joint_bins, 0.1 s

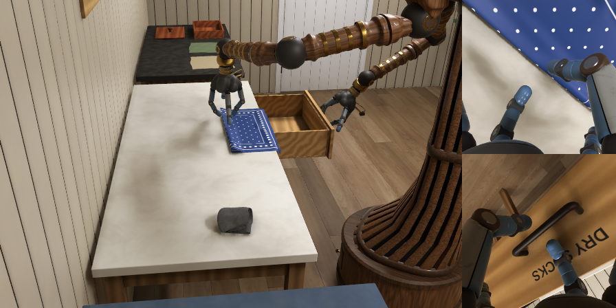R joints 89 61 -139 117 17 -32 32, 511 -239 692, 51 36 -78, 64 45 63, 37, tips 0 -28 179, 145 0 158, 0 29 179, -145 0 158. L joints 42 78 -97 73 80 -80 68, 798 315 884, 0 0 -100, -82 -58 0, 40, tips 0 30 179, 146 0 158, 0 -30 179, -143 0 160. Torso joints 366. Base. Camera -151 1955 1689, 43 -77 -47, -87 -49 0

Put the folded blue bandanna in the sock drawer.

124 134 131 137 135 117 130 48 128 128 128 128 128 128 128 128 128 128 128 128 128 128 128 128 128 128 128 52 128 128 128 128 128 128 128 128 128 128 128 128 128 128 128 128
